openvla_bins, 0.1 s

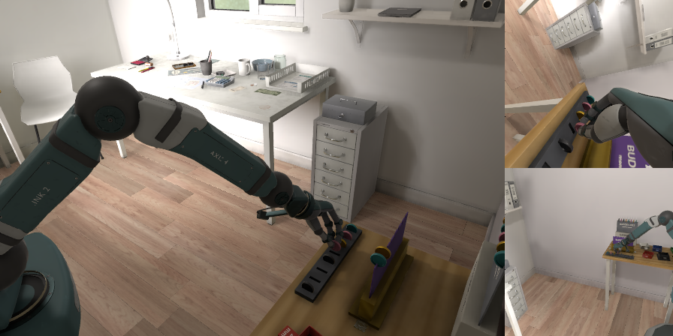R 196 179 852, 43 88 19, 61 -44 66, 1, tips 15 40 125, 22 56 126, 4 56 125. Base. Camera 659, -5 -85 -52

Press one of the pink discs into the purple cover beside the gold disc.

129 121 117 127 129 126 0 128 128 128 128 128 128 128 128 128 128 128 128
